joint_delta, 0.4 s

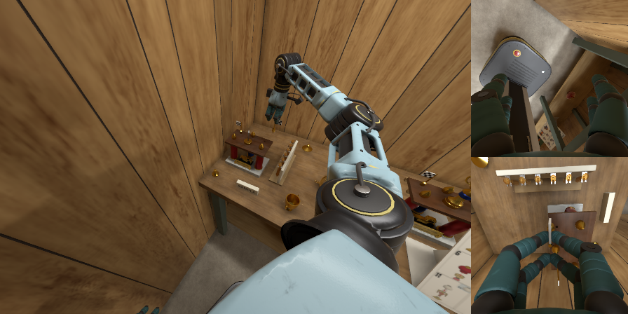R joints 72 75 -54 64 -102 101 61, 459 -590 1039, 6 -1 -100, -26 96 -2, 0, tips 18 -6 131, 19 8 131, -19 6 130, -19 -5 130. L joints -42 12 0 132 -150 80 -40, 240 173 747, 11 -38 -92, 67 -65 35, 112, tips 19 66 131, 19 -66 131, -19 -66 131, -19 66 131. Torso joints 711. Base. Head -42 45. Camera 113 -50 1414, 53 -48 -71, -67 -74 0

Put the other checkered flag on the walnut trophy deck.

R500500500501500500501500t500510496i500484492m500487493r500514492 L501500500499500500500500 B502514515
